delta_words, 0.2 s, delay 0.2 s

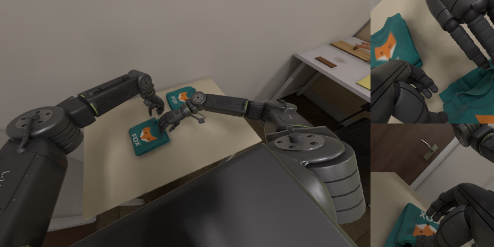R -87 515 292, -48 84 -25, -74 -54 -40, 30, tips 13 18 105, 18 60 105, 4 61 105, -11 61 102, -23 62 92. L -153 511 388, -36 91 -21, -78 -42 -47, 30, tips 12 -18 104, 17 -61 105, 4 -60 105, -10 -61 102, -24 -63 92. Base. Camera 599, 0 84 54, 100 0 0

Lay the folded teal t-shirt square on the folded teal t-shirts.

R right 21 up 17 away 14 tipaway 6 tipright 11 open 1t500500500i500500500m500501500r500500500l499501500 L left 7 up 29 near 9 tipaway 6 tipright 10 open 1t500500500m500500500l500500500 B500500500
